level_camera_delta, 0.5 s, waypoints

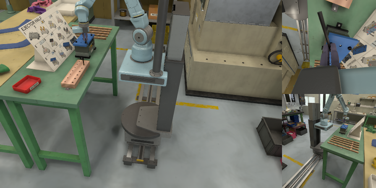R -350 623 1343, -1 100 3, -94 0 -35, 5. Base. Camera 1597, 3 63 78, 100 -4 0

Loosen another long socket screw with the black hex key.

R503502503499478499495 B500500500
